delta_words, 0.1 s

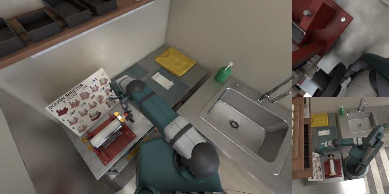R -106 849 380, 62 22 -75, -16 97 16, 24, tips 15 20 124, 15 74 125, 6 44 72. Base. Camera 917, 0 85 53, 100 0 0

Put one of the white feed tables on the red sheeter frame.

R right 13 away 13 cw 2 close 1t500501500i500500500m500500502
